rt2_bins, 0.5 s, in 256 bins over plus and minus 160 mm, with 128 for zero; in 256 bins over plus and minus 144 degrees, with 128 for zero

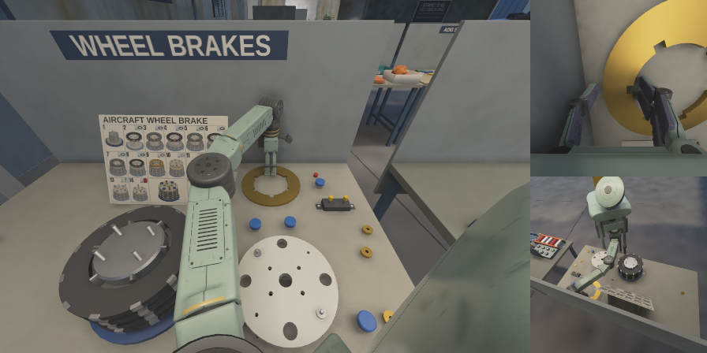R 746 -428 21, -4 3 -100, -84 54 5, 66. Base. Head -34 40. Camera 226 -48 506, 63 -43 -64, -56 -83 0

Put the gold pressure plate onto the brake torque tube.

0 128 128 128 128 128 128 179 128 128 128 128 128
